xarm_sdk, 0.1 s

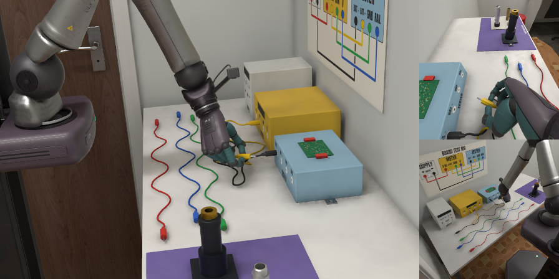R 502 -43 59, 59 12 -80, -28 -90 -33, 3, tips 18 34 106, 19 58 108, 7 45 63, -10 43 56, -22 42 51. Base. Camera 343 -1234 608, 6 92 -38, 99 -10 -7
arm.set_servo_cartesian([502.2, -43.1, 59.4, -157.4, -29.9, -28.8])
arm.set_gripper_position(24)
arm.move_thumb(17.8, 34.1, 105.8)
arm.move_index(18.6, 58.5, 107.7)
arm.move_middle(6.6, 45.0, 62.8)
arm.move_ring(-10.2, 43.1, 55.8)
arm.move_little(-21.9, 41.9, 50.6)
base.move(0.0, 0.0, 0.0)

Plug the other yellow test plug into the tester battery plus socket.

arm.set_servo_cartesian([507.0, -33.2, 43.6, -155.2, -26.0, -19.3])
arm.set_gripper_position(0)
arm.move_thumb(18.5, 37.8, 104.3)
arm.move_index(19.3, 54.3, 105.4)
arm.move_middle(6.6, 44.3, 63.0)
arm.move_ring(-10.3, 43.3, 55.7)
arm.move_little(-21.5, 41.9, 50.6)
base.move(-0.1, 0.0, 0.0)
